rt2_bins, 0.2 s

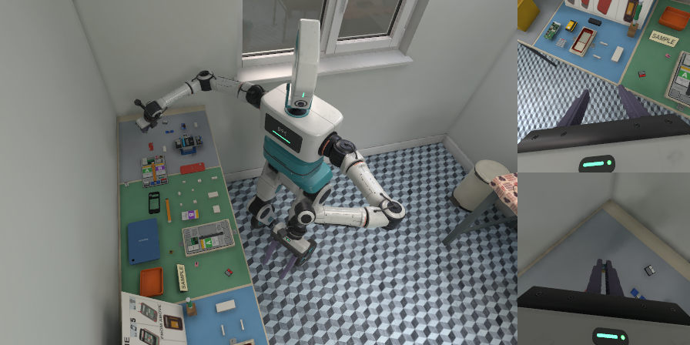R 428 -707 879, 6 -53 -85, -99 -11 0, 9. L 527 336 982, 50 4 -87, 7 -100 0, 70. Base. Camera 950 604 2122, -47 -42 -77, -71 71 5

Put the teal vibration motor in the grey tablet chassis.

0 133 165 130 128 127 164 243 128 128 128 128 128 128 116 128 128 128
